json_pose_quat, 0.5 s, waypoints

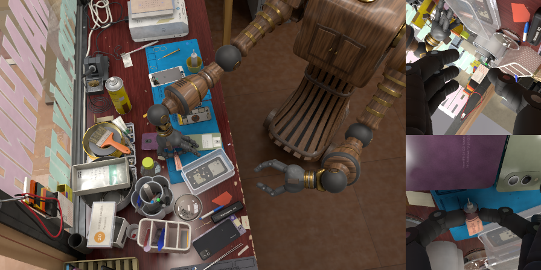R 762 -285 21, 6 30 -95, -74 65 16, 14, tips 0 -18 129, 23 84 142, 0 14 131, -23 84 142. L 697 44 164, 40 -85 -35, 69 53 -50, 36, tips 0 28 145, 23 -26 146, 0 -26 146, -23 -26 146. Camera 1149 168 1317, -36 -29 -89, -60 80 -2
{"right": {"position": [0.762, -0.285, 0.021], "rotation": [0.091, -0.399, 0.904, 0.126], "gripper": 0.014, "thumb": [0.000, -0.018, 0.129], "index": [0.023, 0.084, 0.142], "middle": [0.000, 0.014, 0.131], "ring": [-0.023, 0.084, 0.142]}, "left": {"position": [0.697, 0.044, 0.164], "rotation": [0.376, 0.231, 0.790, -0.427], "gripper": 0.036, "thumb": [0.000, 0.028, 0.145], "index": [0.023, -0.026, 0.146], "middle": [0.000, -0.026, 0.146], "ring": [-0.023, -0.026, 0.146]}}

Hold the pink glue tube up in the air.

{"right": {"position": [0.763, -0.286, 0.034], "gripper": 0.000, "thumb": [0.000, -0.016, 0.128], "index": [0.023, 0.088, 0.140], "middle": [0.000, 0.010, 0.129], "ring": [-0.023, 0.089, 0.140]}, "left": {"position": [0.698, 0.042, 0.164], "index": [0.023, -0.026, 0.147], "middle": [0.000, -0.026, 0.147], "ring": [-0.023, -0.026, 0.147]}}
